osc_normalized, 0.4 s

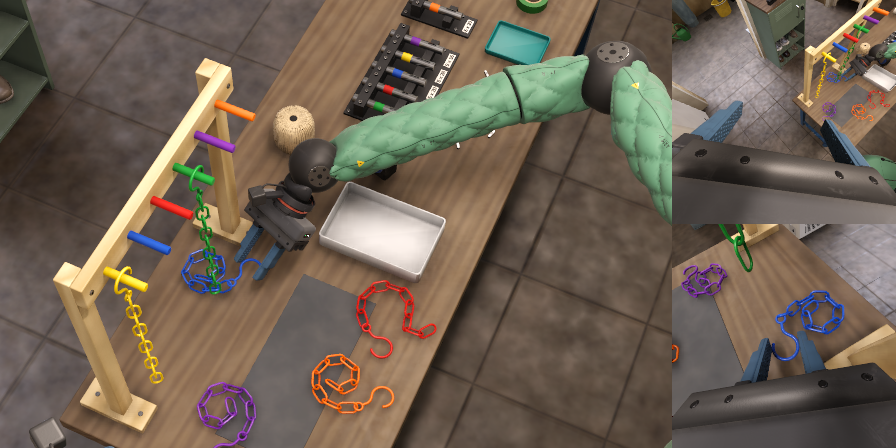R 843 -306 42, 34 64 -69, 89 -45 1, 37. L 796 265 621, 56 -47 -68, -81 -51 -31, 110. Camera 417 520 1665, 17 -50 -85, -95 -32 0

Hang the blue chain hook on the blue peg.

[-0.122, 0.008, 0.378, -0.272, -0.146, 0.228, 0.50, -0.002, 0.001, 0.001, 0.000, 0.000, 0.000, -1.00]
